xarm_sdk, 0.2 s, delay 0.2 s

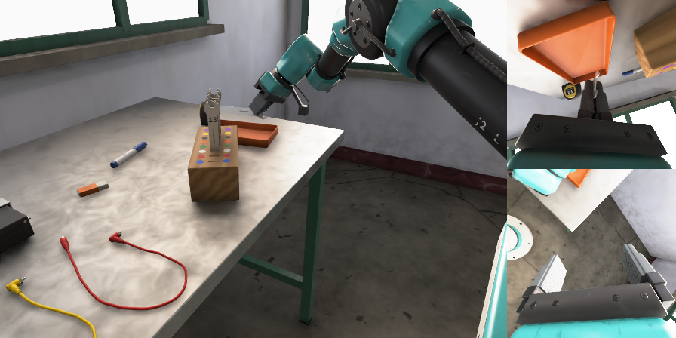R 554 -456 346, 48 21 -85, 83 -42 36, 94. L 769 -190 94, 57 32 -76, -3 93 37, 1. Camera 209 534 393, 55 -69 -47, -79 -61 -2
right.set_servo_cartesian([553.8, -456.1, 345.7, 156.8, -22.2, 72.3])
right.set_gripper_position(850)
left.set_servo_cartesian([769.2, -189.5, 94.1, 153.9, 32.5, 167.2])
left.set_gripper_position(13)

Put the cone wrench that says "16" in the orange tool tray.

right.set_servo_cartesian([553.9, -456.1, 345.6, 156.8, -22.3, 72.3])
left.set_servo_cartesian([782.5, -205.5, 74.1, 163.9, 36.8, 181.9])
left.set_gripper_position(0)
